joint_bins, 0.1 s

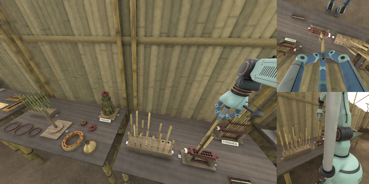R joints 17 11 87 3 77 -92, 454 -129 485, 0 1 -100, 26 96 1, 5, tips 0 -10 145, 10 5 146, -10 5 146. Torso joints 303. Base. Head 11 34. Camera 57 227 854, 82 16 -56, 19 -98 0

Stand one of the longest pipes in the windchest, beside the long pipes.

128 128 130 128 125 128 12 128 128 128 128 128 128 128 128 128 128 128 128 128 128 128
